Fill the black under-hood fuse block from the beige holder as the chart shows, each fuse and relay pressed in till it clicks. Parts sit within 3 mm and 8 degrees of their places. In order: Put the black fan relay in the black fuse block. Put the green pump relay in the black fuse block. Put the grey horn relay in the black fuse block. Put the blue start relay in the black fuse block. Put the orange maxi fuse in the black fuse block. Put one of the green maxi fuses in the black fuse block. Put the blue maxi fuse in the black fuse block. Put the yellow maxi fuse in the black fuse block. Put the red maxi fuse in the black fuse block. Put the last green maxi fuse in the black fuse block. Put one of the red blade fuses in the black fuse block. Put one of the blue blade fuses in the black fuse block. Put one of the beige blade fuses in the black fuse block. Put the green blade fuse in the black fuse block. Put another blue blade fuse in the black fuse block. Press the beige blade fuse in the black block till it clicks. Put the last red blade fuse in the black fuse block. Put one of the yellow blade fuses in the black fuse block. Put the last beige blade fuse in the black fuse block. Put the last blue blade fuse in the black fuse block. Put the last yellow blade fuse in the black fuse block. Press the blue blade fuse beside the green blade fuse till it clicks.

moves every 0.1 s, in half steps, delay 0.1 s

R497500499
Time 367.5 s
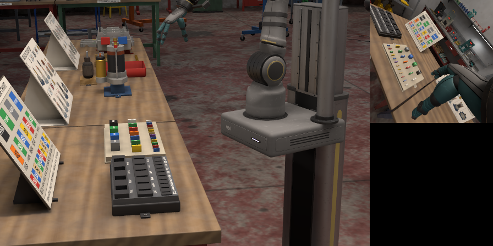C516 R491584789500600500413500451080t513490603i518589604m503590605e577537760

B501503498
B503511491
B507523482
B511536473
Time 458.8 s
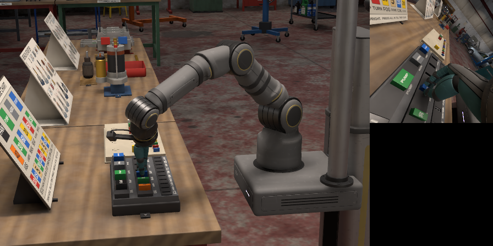C516 R472644628497600500506500600002t512530604i521544605m508547605e532573649

hold
Rt503517494i497492497m498493497
R499498503t500499500i500499500m500499500
Ri500501500m500501500
R499496503498500501500t500499500i500501500m500501500
R499492503t500499499i500502499m500502499
R500486504t500499499i500503499m500503499
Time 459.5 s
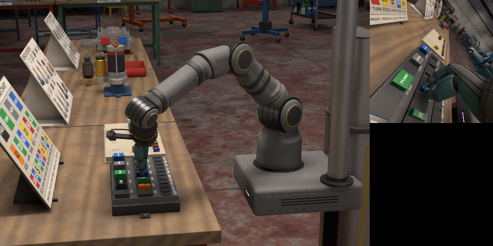C516 R472644628496600500506500600007t511527605i521546606m508548605e532573649

R498478517t501495500i500509500m500507500
R495472534500498500500t501495500i499508500m499505501
R491474564502496499500t501498500m498503501
R488480592501492497500
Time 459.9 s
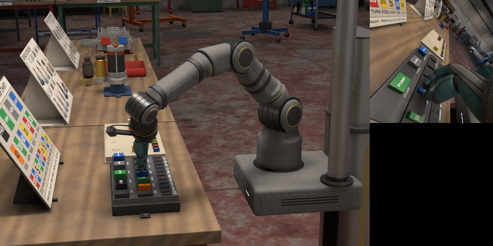C516 R471641629496600499506501600017t512524604i521552605m507554605e533572650

R484488619501490497500
R481494636501490497500
R480496646501490497500
R480498651501490497500
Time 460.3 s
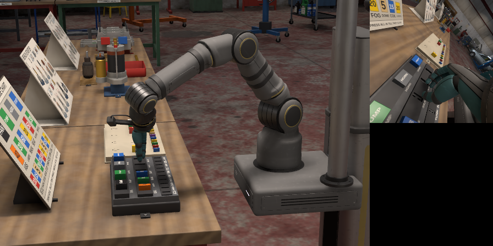C516 R469639645497600500501500600018t512523604i520554605m506554605e536566657

R481498652501490497500
R481500652499488498500
R481500652500488500500
R481502652502488499500
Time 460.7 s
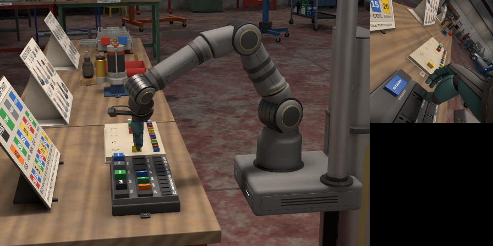C516 R466638667499600500496500600018t512524604i520554605m506554605e540562665

R483510647502490499500
R483522635501490497500
R486538607
R491552573502494499500
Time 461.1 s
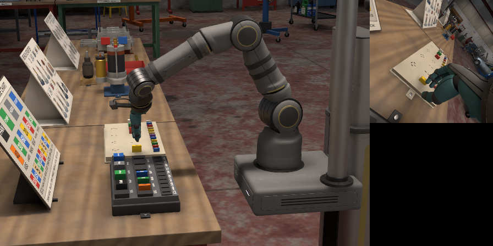C516 R464640690499600500490500599018t512524604i520554605m506554605e541561671

R494552539500496500500
R498546517
R499530507
R499518503
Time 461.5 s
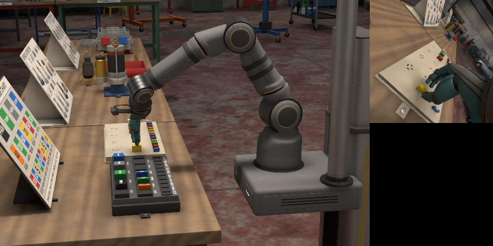C516 R463647699500600500487500599018t512524604i520554605m506554605e537562672

hold
hold
hold
R500500500
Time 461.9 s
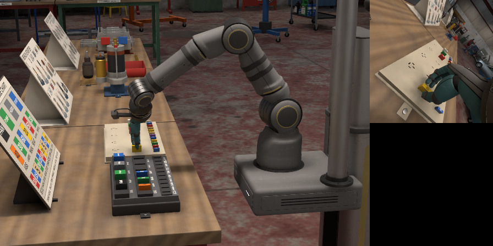C516 R463649699500600500487500599018t512524604i520554605m506554605e536563672

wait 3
Rt500502500i500498500m500497500
Rt500504500i500496500m500495500
Rm500495500
Rt500504500i500496500m500495500
Rt500503500i500496500m500495500
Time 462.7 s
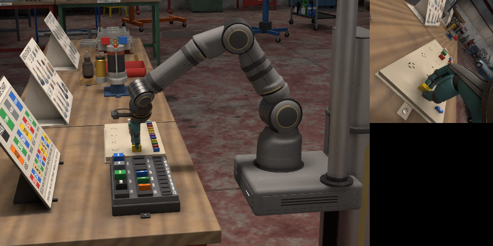C516 R463649699500600500487500599012t512526604i520551605m506550605e536563672

Rt500503500i500496500m500495500
Rt500500501i500495500m500499499
Ri499499500m500498499
Rt501507498i499498499m499496498
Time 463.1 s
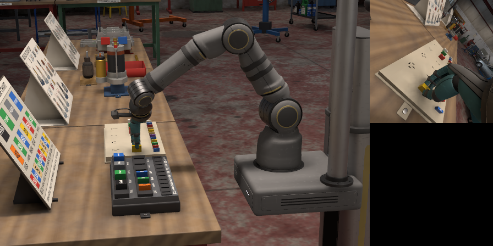C516 R463649699500600500487500599007t512528605i521547605m506547606e536563672

Rt502514495i498497498m499494497
Rt502518493i499494497m499492496
Rt502516494
Rt501515494i499492497m499491496
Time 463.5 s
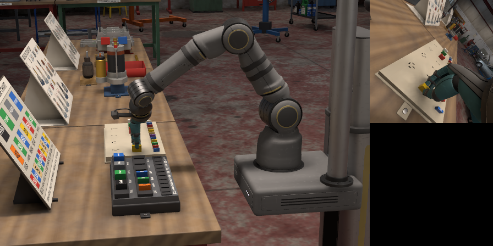C516 R463649699500600500487500599004t513530604i520547605m505546605e536563672

hold
hold
R500490500
R500480500
